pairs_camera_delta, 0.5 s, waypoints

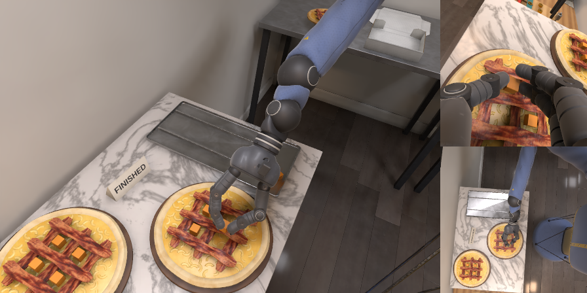R 14 164 684, -47 88 0, -88 -47 -4, 10, tips 0 -18 176, 15 12 177, -15 18 178. Base. Camera 702, 6 -69 -72

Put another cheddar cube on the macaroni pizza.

position x=-12 y=+18 z=-2 rotation rx=+0.1 ry=-3.4 rz=-4.1 grip=-10 thumb thumb_x=+0 thumb_y=+4 thumb_z=-1 index index_x=+0 index_y=+0 index_z=+0 middle middle_x=+0 middle_y=-5 middle_z=-2 | base forward=+0 left=+0 turn_left=+0.0
